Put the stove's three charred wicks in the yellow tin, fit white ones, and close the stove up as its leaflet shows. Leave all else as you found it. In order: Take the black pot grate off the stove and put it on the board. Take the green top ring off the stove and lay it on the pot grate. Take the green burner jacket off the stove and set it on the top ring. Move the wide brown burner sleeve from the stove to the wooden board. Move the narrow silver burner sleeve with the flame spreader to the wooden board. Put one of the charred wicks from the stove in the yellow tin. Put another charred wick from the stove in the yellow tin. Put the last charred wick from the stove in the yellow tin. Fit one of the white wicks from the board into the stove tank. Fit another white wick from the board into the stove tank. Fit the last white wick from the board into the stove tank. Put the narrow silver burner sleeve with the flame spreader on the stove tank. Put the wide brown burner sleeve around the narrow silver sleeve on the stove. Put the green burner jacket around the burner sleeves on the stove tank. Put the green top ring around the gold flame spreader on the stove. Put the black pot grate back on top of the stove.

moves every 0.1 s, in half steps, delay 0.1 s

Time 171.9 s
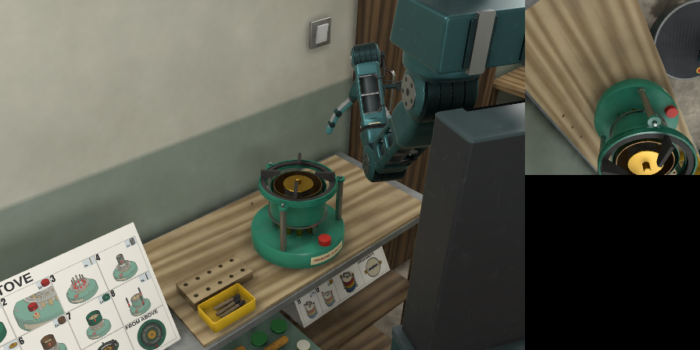C533 R564678578499600500466500406148t500402644i585549644m415549643e565666514

hold
hold
hold
hold
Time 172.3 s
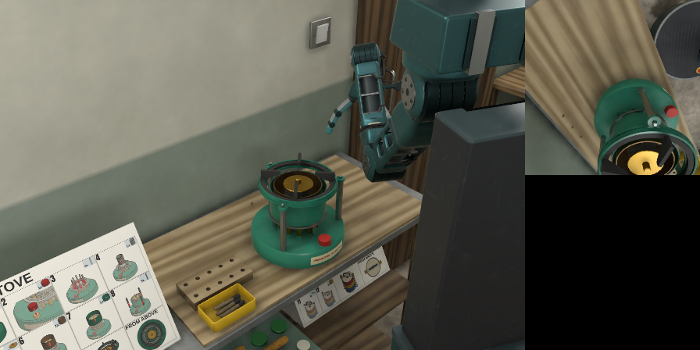C533 R564679578499600500466500406148t500402644i585549644m415549643e565666514

done
